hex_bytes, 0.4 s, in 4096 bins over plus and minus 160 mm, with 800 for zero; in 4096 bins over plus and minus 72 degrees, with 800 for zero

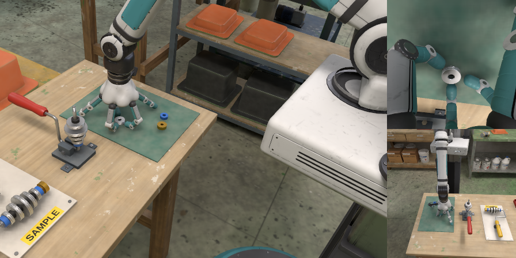R -129 710 828, 0 100 0, 35 0 -94, 40, tips 0 -28 132, 113 -37 129, 17 23 132, -16 22 132, -112 -37 130. Base. Camera 709, 8 65 76, 99 -12 0

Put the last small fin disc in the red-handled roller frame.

80280380B7FE805817CFD80084C80A8008008007DA7CB7FD81E7C7809800800800800800800
